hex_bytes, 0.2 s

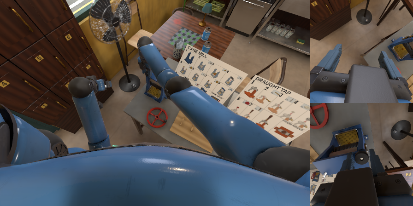R -49 694 543, 0 100 0, -79 0 62, 40. L -284 583 374, -11 82 56, 98 0 19, 94. Base. Camera 1708, 0 90 43, 100 0 0

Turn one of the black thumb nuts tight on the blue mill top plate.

7FE7FB7F97F98067F2BCC800800800800800800000800800800
